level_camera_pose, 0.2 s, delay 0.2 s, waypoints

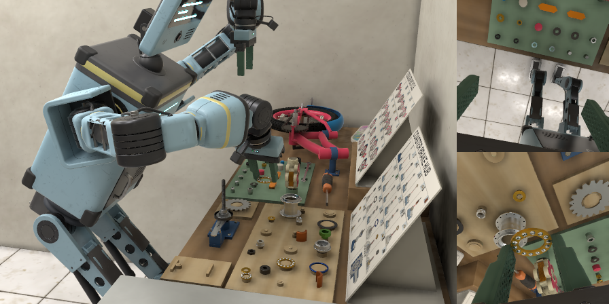R 91 484 1263, 19 90 38, -90 0 43, 40. L 51 273 1642, 0 100 0, -25 0 -97, 110. Base. Camera 627, 0 32 95, 100 1 0
R523621566519590538410500543040 L513568660500600500475500403110 B500500500

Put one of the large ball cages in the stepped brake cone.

R500614561518591538409500542030
